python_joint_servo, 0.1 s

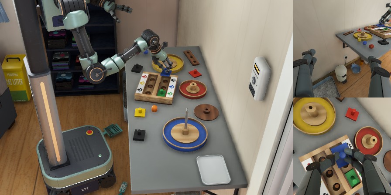R joints 2 17 112 19 -89 66, 511 -291 115, 41 6 -91, 49 -86 16, 10, tips 0 -14 145, 12 13 146, -12 12 146. L joints -8 44 85 119 -52 -4, 516 335 138, 61 -72 -34, -78 -62 -8, 126, tips 0 75 145, 12 -74 147, -12 -74 147. Torso joints 824. Base. Camera -224 -1722 1213, 31 71 -63, 92 -40 0
right.servo_j([0.043, 0.302, 1.957, 0.339, -1.551, 1.144])
right.gripper.move(0.010)
right.move_thumb(0.000, -0.014, 0.145)
right.move_index(0.012, 0.013, 0.146)
right.move_middle(-0.012, 0.012, 0.146)
left.servo_j([-0.133, 0.774, 1.477, 2.072, -0.909, -0.074])
left.gripper.move(0.126)
left.move_thumb(0.000, 0.075, 0.145)
left.move_index(0.012, -0.074, 0.147)
left.move_middle(-0.012, -0.074, 0.147)
torso.move(0.824)
base.move(0.000, 0.000, 0.000)

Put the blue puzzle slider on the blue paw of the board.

right.servo_j([0.024, 0.265, 1.907, 0.322, -1.484, 1.064])
right.gripper.move(0.000)
right.move_thumb(0.000, -0.007, 0.142)
right.move_index(0.012, 0.007, 0.144)
right.move_middle(-0.012, 0.007, 0.144)
